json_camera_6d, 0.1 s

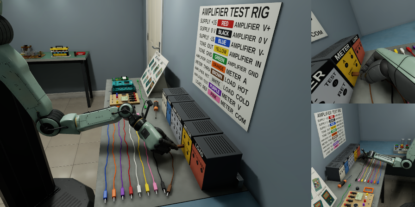R 81 189 828, 80 49 34, 11 44 -89, 0, tips 19 49 149, 22 63 150, 8 54 76, -14 51 68. Base. Camera 576, 1 -90 -44
{"arm": {"position": [0.081, 0.189, 0.828], "rotation": [0.586, -0.755, -0.294, 0.115, 0.436, -0.892], "gripper": 0.000, "thumb": [0.019, 0.049, 0.149], "index": [0.022, 0.063, 0.150], "middle": [0.008, 0.054, 0.076], "ring": [-0.014, 0.051, 0.068]}, "base": [0.000, 0.000, 0.000]}

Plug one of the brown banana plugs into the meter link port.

{"arm": {"position": [0.085, 0.189, 0.829], "rotation": [0.578, -0.762, -0.291, 0.126, 0.436, -0.891], "gripper": 0.000, "thumb": [0.022, 0.063, 0.143], "index": [0.025, 0.049, 0.144], "middle": [0.008, 0.053, 0.082], "ring": [-0.014, 0.050, 0.073]}, "base": [0.000, 0.000, 0.001]}
